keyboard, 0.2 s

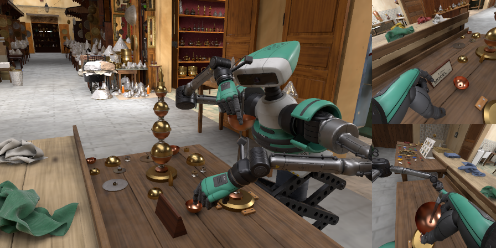R 195 248 926, 41 90 -12, -26 -1 -97, 60, tips 15 -4 125, 15 97 126, 6 45 62, -10 42 56, -22 42 51. L 83 466 749, -3 91 41, 100 0 8, 50, tips 15 -2 125, 15 -91 126, 7 -44 74, -10 -40 66, -21 -39 59. Base. Camera 578, 1 29 96, 100 -2 0

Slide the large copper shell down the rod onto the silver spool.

R> f44 x15 L> x1
